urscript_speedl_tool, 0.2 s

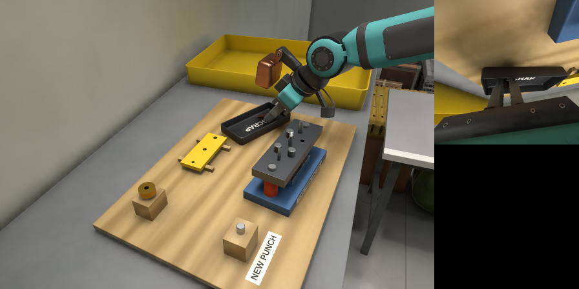R 114 436 692, -47 82 32, -56 0 -83, 13. Camera 480, -4 60 80, 100 6 0

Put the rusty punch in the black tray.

speedl(in_tool([0.000, 0.000, 0.000, 0.00, 0.00, 0.00]), a=5)
rq_move(230)
